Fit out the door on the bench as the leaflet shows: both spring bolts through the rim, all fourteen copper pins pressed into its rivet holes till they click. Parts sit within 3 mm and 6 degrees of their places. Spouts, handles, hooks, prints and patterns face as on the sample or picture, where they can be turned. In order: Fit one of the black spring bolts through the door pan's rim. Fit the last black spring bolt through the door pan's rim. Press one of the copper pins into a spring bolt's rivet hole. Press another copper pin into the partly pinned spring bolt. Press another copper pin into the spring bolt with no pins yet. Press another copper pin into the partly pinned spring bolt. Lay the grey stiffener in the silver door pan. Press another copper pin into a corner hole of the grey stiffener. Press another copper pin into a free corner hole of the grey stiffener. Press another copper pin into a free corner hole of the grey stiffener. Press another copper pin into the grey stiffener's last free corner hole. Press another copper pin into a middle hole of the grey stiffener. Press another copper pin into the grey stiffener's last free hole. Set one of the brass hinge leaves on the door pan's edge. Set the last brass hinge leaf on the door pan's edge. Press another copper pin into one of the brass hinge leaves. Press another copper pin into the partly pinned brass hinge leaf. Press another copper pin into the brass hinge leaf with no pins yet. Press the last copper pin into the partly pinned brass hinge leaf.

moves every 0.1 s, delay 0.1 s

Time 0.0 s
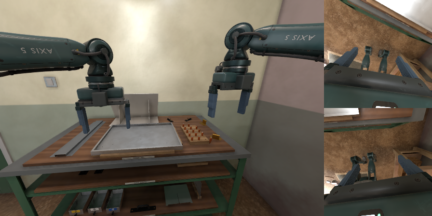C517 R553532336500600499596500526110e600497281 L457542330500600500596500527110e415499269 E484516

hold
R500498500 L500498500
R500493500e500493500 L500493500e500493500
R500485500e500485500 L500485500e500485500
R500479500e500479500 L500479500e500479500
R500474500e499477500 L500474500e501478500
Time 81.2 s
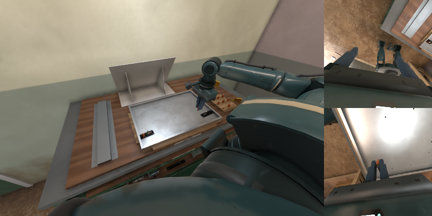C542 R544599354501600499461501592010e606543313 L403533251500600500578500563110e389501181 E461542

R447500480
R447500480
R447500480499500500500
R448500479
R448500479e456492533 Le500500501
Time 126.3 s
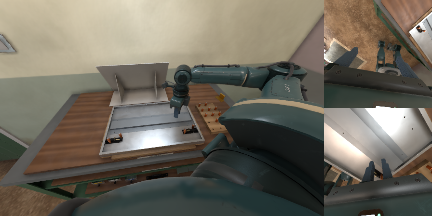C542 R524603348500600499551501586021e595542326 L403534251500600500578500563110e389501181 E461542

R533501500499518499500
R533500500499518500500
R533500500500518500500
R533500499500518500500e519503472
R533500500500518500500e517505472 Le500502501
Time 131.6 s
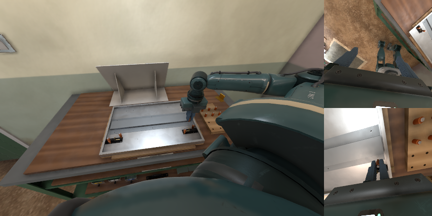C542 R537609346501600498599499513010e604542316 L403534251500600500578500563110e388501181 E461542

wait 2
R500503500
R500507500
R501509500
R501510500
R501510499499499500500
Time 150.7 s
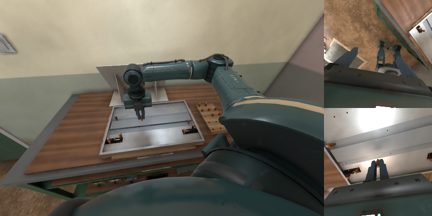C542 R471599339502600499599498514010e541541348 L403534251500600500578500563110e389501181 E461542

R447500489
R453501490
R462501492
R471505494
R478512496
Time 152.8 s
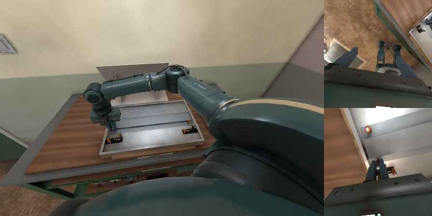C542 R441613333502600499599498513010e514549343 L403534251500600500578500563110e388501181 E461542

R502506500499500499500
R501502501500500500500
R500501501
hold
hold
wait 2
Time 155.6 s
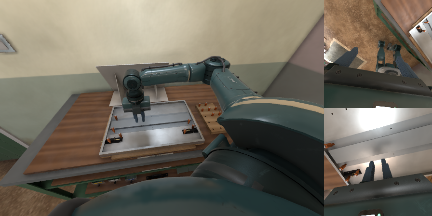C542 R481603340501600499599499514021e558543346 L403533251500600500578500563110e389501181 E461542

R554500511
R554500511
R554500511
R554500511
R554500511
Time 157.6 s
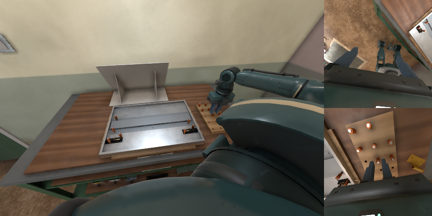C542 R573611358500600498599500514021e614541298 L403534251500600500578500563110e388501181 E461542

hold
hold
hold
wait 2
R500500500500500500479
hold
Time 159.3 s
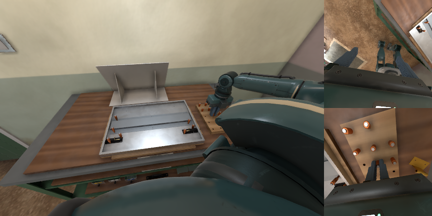C542 R573613358500600498599500514010e614541299 L403534251500600500578500563110e388501181 E461542

R499478500
R497470500e501503498
R489470502
R478478505
R466489507
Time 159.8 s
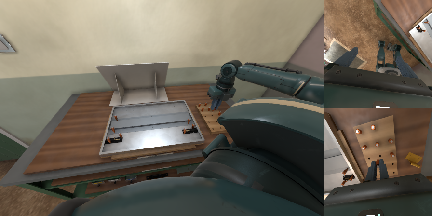C542 R568600359500600498599500514010e613542300 L403533251500600500578500563110e388501181 E461542

R457496508
R452499509
R450500509
R454501509
R462502507
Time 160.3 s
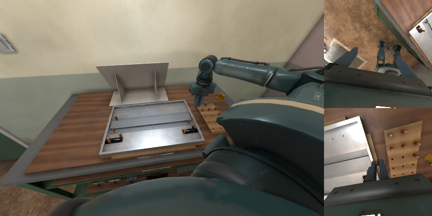C542 R544599364501600498599499514010e602542319 L403533251500600500578500563110e388501181 E461542

R471506505
R478513504
R486519503
R494522502
R499517500
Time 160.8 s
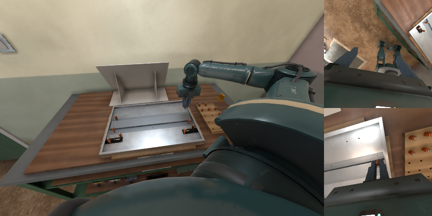C542 R534607366501600498599499514010e596543326 L403533251500600500578500563110e388501181 E461542

R500508500
hold
R500500500
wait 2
R501504500
R501507500
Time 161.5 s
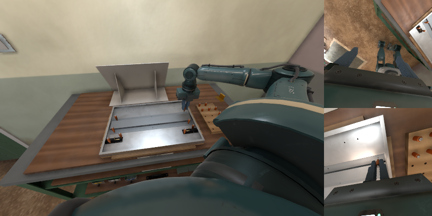C542 R534609366501600498599499514010e595543326 L403533251500600500578500563110e388501181 E461542

R501510500
R500510499
R501511498499500499500
R502514498
R503513498
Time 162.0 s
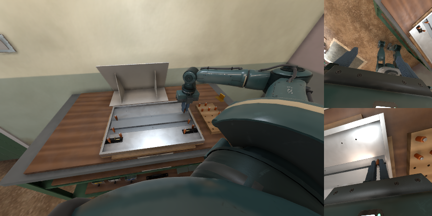C542 R534613366501600498599499514010e595544327 L403534251500600500578500563110e389501181 E461542

hold
R502505499
R501502500500500500500
R500501500
hold
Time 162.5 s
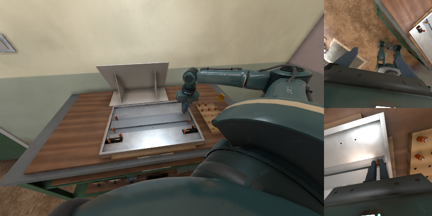C542 R534613366501600498599499514010e595544326 L403533251500600500578500563110e388501181 E461542

hold
hold
hold
R500501500500500500511
hold
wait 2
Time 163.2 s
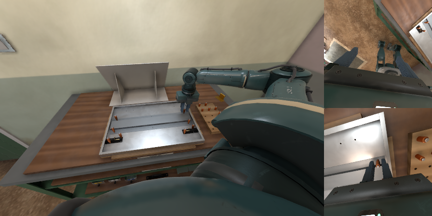C542 R534613366501600498599499514021e595544326 L403533251500600500578500563110e388501181 E461542

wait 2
R500499500
R500497500
R501491500
R501482500
R506478499
R516481498
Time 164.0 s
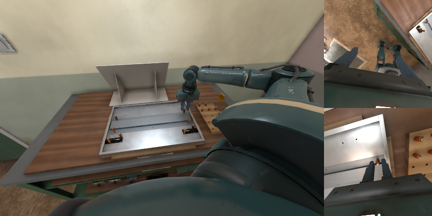C542 R535608366501600498599499514021e596543325 L403533251500600500578500563110e388501181 E461542

R525488497
R529495496
R535498496
R544500495e521500471 Le500499500
R551500494
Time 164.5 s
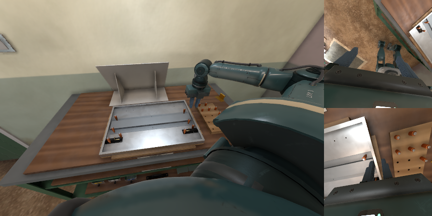C542 R550603364501600498599500514021e606541313 L403533251500600500578500563110e388501181 E461542

R554500494
R550501494
R542501495
R535501496
R530503497
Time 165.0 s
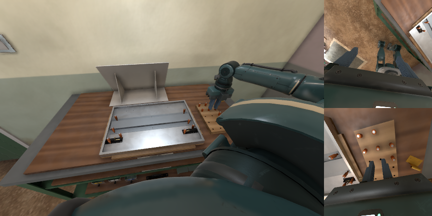C542 R575604361500600498599500514021e614541297 L403534251500600500578500563110e388501181 E461542

R523509497
R514518498e502504496
R507521499
R503520501
R500515500
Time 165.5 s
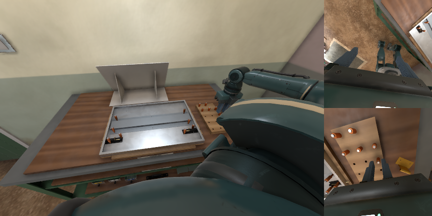C542 R584611360500600498599500514021e615541294 L403534251500600500578500563110e388501181 E461542

R499507500
hold
hold
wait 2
R500500500500500500479
hold
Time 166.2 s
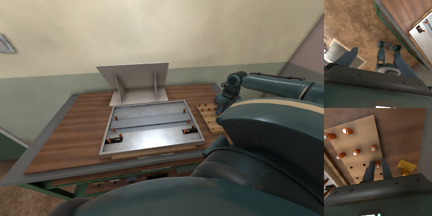C542 R583614360500600498599500514021e615541295 L403534251500600500578500563110e388501181 E461542

hold
hold
hold
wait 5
R500496500
R500488500
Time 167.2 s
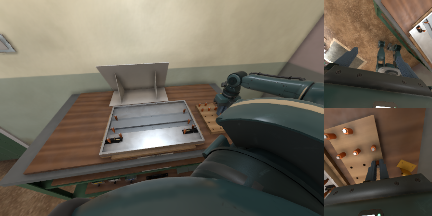C542 R584613360500600498599500514010e615541295 L403534251500600500578500563110e388501181 E461542

R499478499
R498470499
R491471498
R479479495
R466488493
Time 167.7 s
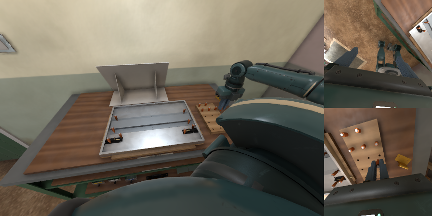C542 R579600359500600499599500514010e615540294 L403534251500600500578500563110e388501181 E461542

R458495491e494503517
R453499490e492504521
R450501489e490502524
R447501488e487501529
R446500488
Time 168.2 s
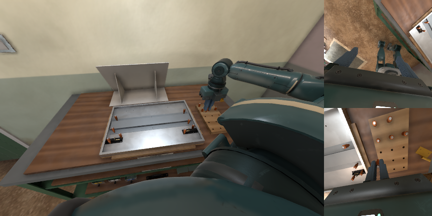C542 R554599353501600498599499514010e610542306 L403534251500600500578500563110e388501181 E461542

R447500489
R447500489
R447500488
R447500488
R447500488
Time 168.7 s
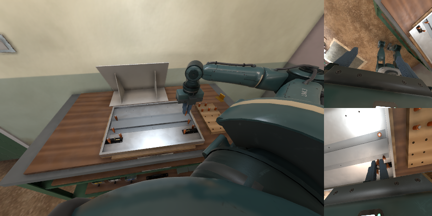C542 R526599347502600499599499514010e596542325 L403534251500600500578500563110e388501181 E461542

R447500488
R448500488
R450500489e455500528
R455500490e457498522
R463501492
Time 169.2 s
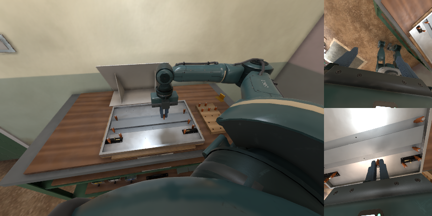C542 R499599342502600499599498514010e573543341 L403534251500600500578500563110e388501181 E461542

R473506494
R479513495
R486518497
R494521499
R500518500
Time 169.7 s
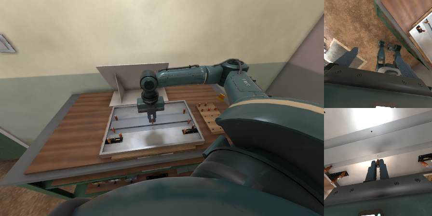C542 R489607339502600499599498514010e563546345 L403534251500600500578500563110e388501181 E461542

hold
R500501500
hold
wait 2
R500504500
R500508500
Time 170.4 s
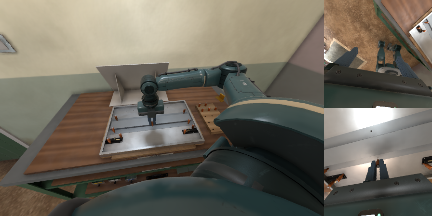C542 R489609339502600499599499514010e563547345 L403534251500600500578500563110e388501181 E461542

R501510500
R501511500499500499500
R502512499
R503513499
hold
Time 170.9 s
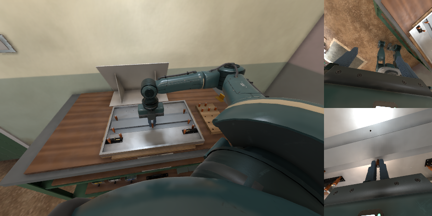C542 R489613340502600499599498514010e563549345 L403534251500600500578500563110e388501181 E461542

hold
R501505500
R500502500
R500501500500500500500
hold
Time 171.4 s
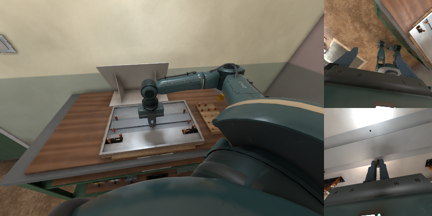C542 R489613339502600498599498514010e562549345 L403534251500600500578500563110e388501181 E461542

hold
hold
hold
R500501501500500500511
hold
R500500500
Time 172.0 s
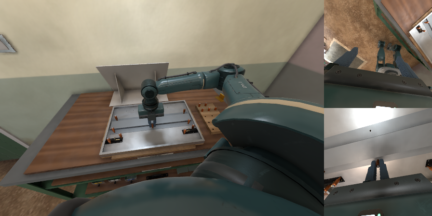C542 R489614340502600499599498514019e563549345 L403534251500600500578500563110e388501181 E461542

hold
hold
hold
R500499500
R500497500
R501491500
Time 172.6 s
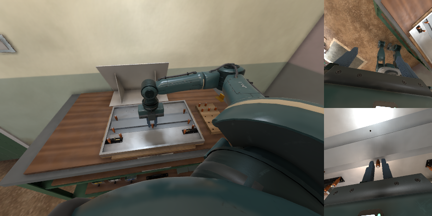C542 R489613339502600499599498514021e563549345 L403534251500600500578500563110e388501181 E461542

R501481501
R507477503
R517482506e517489495
R525490510
R529495512
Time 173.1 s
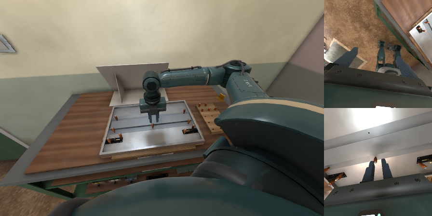C542 R494604341502600499599499514021e570544343 L403534251500600500578500563110e388501181 E461542

R536498514
R545500518
R551501521
R552500521
R552500521
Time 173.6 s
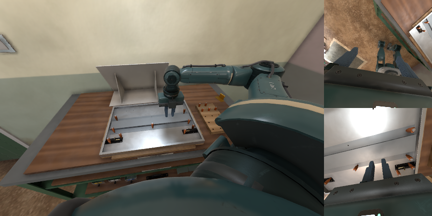C542 R519604351501600498599499514021e590543331 L403534251500600500578500563110e388501181 E461542

R552500521
R552500521
R552500521
R548500520
R543500517e513500483
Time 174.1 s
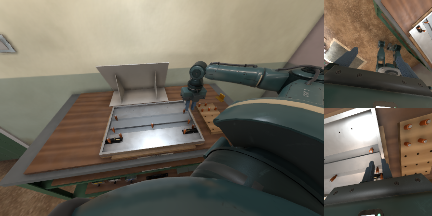C542 R544604361501600498599500514021e604541316 L403534251500600500578500563110e388501181 E461542

R536501514e509501487
R530503512e508501490
R522509510e505500495
R515517507
R508522503
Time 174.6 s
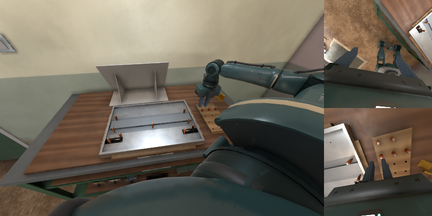C542 R560606368500600498599500514021e607541311 L403534251500600500578500563110e388501181 E461542

R503522501
R500515500
R499507500
hold
hold
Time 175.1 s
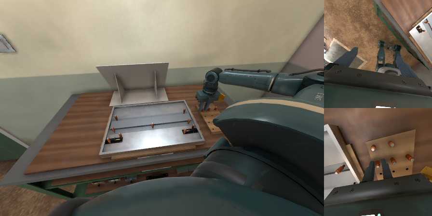C542 R561614368501600498599500514021e607541312 L403534251500600500578500563110e388501181 E461542

hold
hold
R500500500500500500479
hold
hold
hold
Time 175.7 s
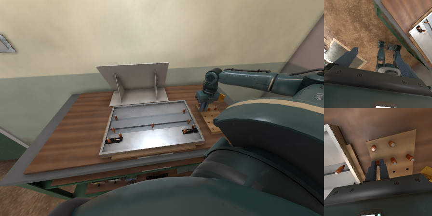C542 R561614368501600498599500514010e607541312 L403534251500600500578500563110e388501181 E461542

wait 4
R500495500
R500487500
R499478500
R498470499
R490470498
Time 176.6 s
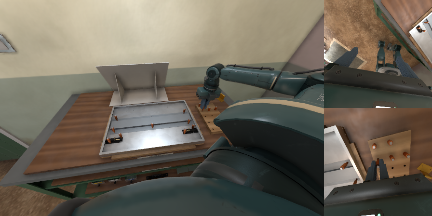C542 R561605368501600498599500514010e607541311 L403534251500600500578500563110e388501181 E461542

R477478497
R465489496
R456496495
R450499494
R446500494
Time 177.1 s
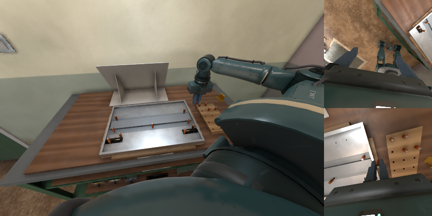C542 R542599366501600498599499514010e601542321 L403534251500600500578500563110e388501181 E461542

R445500494
R445501494
R445500493e464500529
R445500493e461498528
R446500494
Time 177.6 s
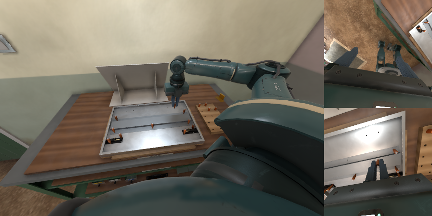C542 R513600363502600498599498514010e582543337 L403534251500600500578500563110e388501181 E461542

R447500494
R453500495
R462502495
R471506496
R478512497
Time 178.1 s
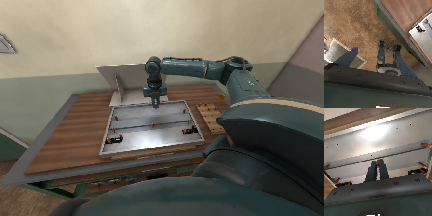C542 R490601360502600499599498514010e563544345 L403534251500600500578500563110e388501181 E461542

R485519499
R493522500
R499518500
hold
hold
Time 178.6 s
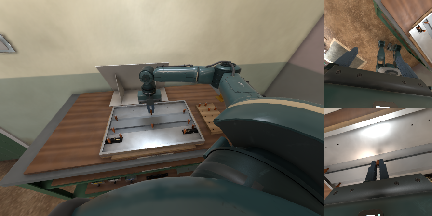C542 R486609360502600499599499514010e559547346 L403534251500600500578500563110e388501181 E461542

hold
R500500500
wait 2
R500504500e500498500
R500508500
R500510500
R501512499499499499500
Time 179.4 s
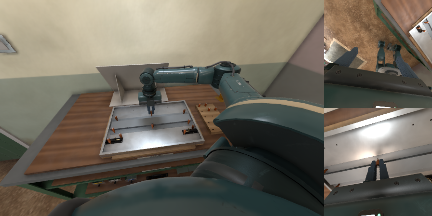C542 R486612360502600499599499514010e559548346 L403534251500600500578500563110e388501181 E461542

R502512499
R503514498499500499500
R503513498
R503510498
R501506499
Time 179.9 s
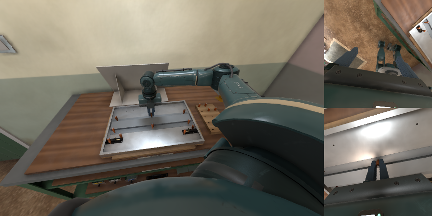C542 R486614360501600499599499515010e558549346 L403534251500600500578500563110e388501181 E461542

R500501500499500499500
R500500500500500500500
hold
hold
hold
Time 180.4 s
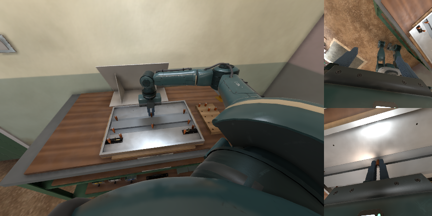C542 R486614360502600499599498514010e558549346 L403534251500600500578500563110e388501181 E461542

hold
R500500500500500500539
hold
hold
hold
hold
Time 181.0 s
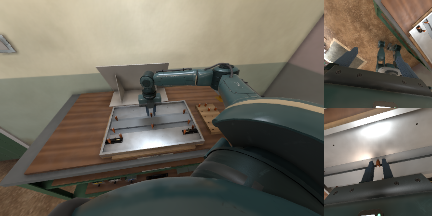C542 R486614360502600499599498514032e558549346 L403534251500600500578500563110e388501181 E461542

hold
hold
hold
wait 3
R500498500
R500491500
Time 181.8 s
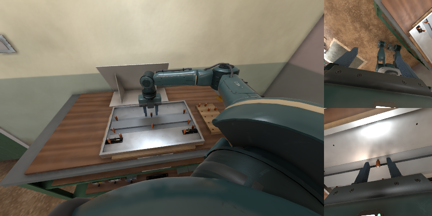C542 R486614360502600499599498514049e558549346 L403534251500600500578500563110e388501181 E461542

R501480500
R507477500
R516481498500499500500
R525489497500494500500
R530495497500487500500
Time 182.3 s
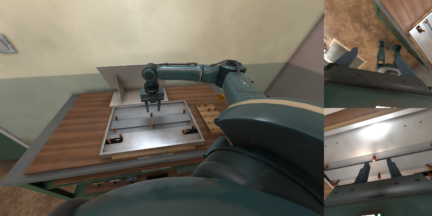C542 R493605359502600499598499518049e565546344 L403534251500600500578500563110e388501181 E461542

R533499497500481500500
R536500497500477499500
R538500497501475499500
R539500497501474500500
R539500497500474500500
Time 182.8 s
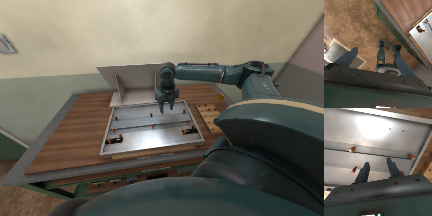C542 R512604357501600500583499556049e583545336 L403534251500600500578500563110e388501181 E461542

R539501497500474499500
R538501497500474499500
R538500497501474499500
R539500496501474500500
R539500496500474500500e527498471
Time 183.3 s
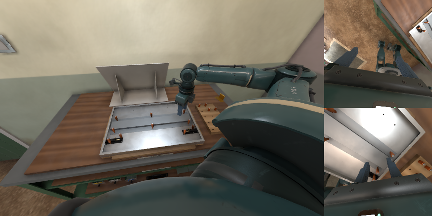C542 R532604355500600501547499588049e599542322 L403534251500600500578500563110e388501181 E461542

R539500497500474499500e524499471
R539500497500474499500e521499471
R539500497500474499500e520498470
R539500496500474499500e518499469
R539500496500474499500
